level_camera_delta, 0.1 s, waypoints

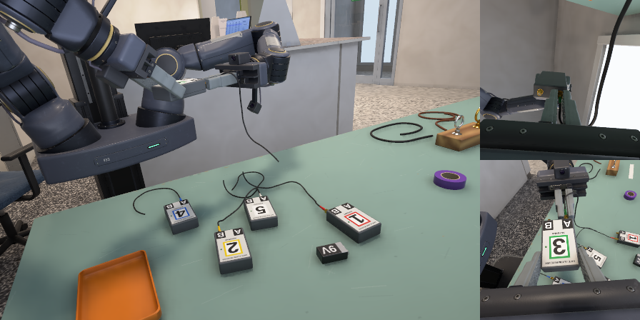R -140 85 540, 49 66 57, 75 0 -66, 54. L -70 91 597, -66 1 -75, 75 0 -66, 7. Camera 362, -4 40 92, 100 9 0

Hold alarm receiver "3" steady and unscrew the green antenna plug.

R500500499500501499490 L500500501501500502493
